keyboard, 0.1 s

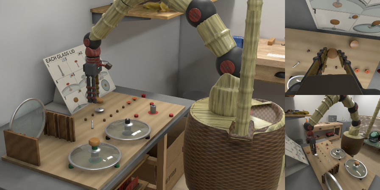R -228 685 1713, 0 100 0, 31 0 95, 40. Base. Camera 772, 0 37 93, 100 -1 0

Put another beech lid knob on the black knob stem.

> d12 r8 s17 q5 x8
